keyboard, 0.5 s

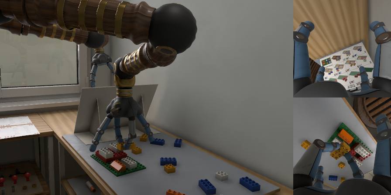R -77 356 1005, 0 100 -1, -52 0 85, 25, tips 0 -22 177, 122 0 175, 0 22 177, -120 0 175. L -251 216 1735, 20 97 -14, 59 -1 81, 195, tips 0 110 179, 110 0 179, 0 -110 179, -110 0 179. Base. Camera 469, 0 18 98, 100 -2 0

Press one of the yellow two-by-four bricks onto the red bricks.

R> a30 f25 w69 q3 x15 index -1 0 1 ring 1 0 1 L> f1 w1
